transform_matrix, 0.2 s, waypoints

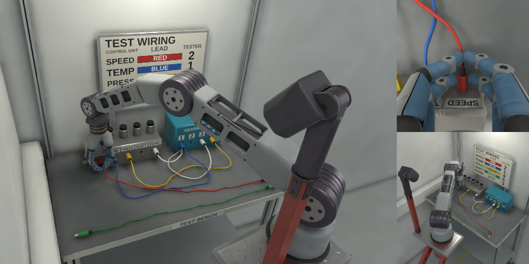R 853 331 56, -7 1 -100, 8 100 1, 0, tips 19 -4 145, 18 6 146, -18 13 145, -18 -14 146. Base. Camera -124 626 905, 67 -49 -56, -53 -84 10
matrix: -0.994 0.085 -0.072 0.853 0.084 0.996 0.013 0.331 0.073 0.006 -0.997 0.056; gripper: 0.000; thumb: 0.019 -0.004 0.145; index: 0.018 0.006 0.146; middle: -0.018 0.013 0.145; ring: -0.018 -0.014 0.146
base: 0.000 0.000 0.000

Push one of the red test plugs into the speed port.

matrix: -0.994 0.085 -0.067 0.853 0.085 0.996 0.012 0.331 0.068 0.006 -0.998 0.057; gripper: 0.023; thumb: 0.018 -0.022 0.147; index: 0.018 0.021 0.147; middle: -0.018 0.021 0.147; ring: -0.018 -0.020 0.147
